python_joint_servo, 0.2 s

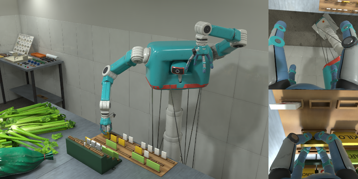R joints -45 40 4 104 43 -59 -5, 65 -519 43, 2 0 -100, 100 -5 2, 11, tips 0 -13 123, 13 0 124, 0 11 124, -11 0 124. L joints 114 27 -69 73 -67 103 -15, 419 -2 621, 0 0 -100, 0 -100 0, 126, tips 0 73 123, 73 0 123, 0 -73 123, -73 0 123. Torso joints 658. Base. Camera 1857 -574 1063, -92 13 -36, 14 99 1
right.servo_j([-0.778, 0.700, 0.075, 1.808, 0.744, -1.038, -0.093])
right.gripper.move(0.011)
right.move_thumb(0.000, -0.013, 0.123)
right.move_index(0.013, 0.000, 0.124)
right.move_middle(0.000, 0.011, 0.124)
right.move_ring(-0.011, 0.000, 0.124)
left.servo_j([1.995, 0.471, -1.197, 1.271, -1.161, 1.806, -0.270])
left.gripper.move(0.126)
left.move_thumb(0.000, 0.073, 0.123)
left.move_index(0.073, 0.000, 0.123)
left.move_middle(0.000, -0.073, 0.123)
left.move_ring(-0.073, 0.000, 0.123)
torso.move(0.658)
base.move(0.000, 0.000, 0.000)

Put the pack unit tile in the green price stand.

right.servo_j([-0.806, 0.742, 0.117, 1.869, 0.786, -1.078, -0.078])
right.gripper.move(0.000)
right.move_thumb(0.000, 0.012, 0.106)
right.move_index(-0.020, 0.000, 0.097)
right.move_middle(0.000, -0.022, 0.096)
right.move_ring(0.023, 0.000, 0.095)
left.servo_j([1.995, 0.469, -1.198, 1.269, -1.162, 1.806, -0.271])
